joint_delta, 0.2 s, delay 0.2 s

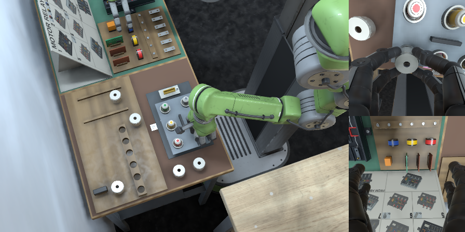R joints 22 -33 88 61 113 156 2, 415 -330 208, 0 0 -100, 0 100 0, 126, tips 18 -74 147, 18 74 147, -18 74 147, -18 -74 147. L joints -20 -45 45 105 131 132 -110, 287 121 71, 0 0 -100, 14 -99 0, 15, tips 19 15 145, 18 -16 145, -18 -16 145, -18 16 145. Torso joints 780. Base. Camera 513 488 1261, -13 -35 -93, -94 33 1

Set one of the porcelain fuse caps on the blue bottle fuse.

L500466554463521471151501t500502500i500499500m500499500r500501500 B500500500
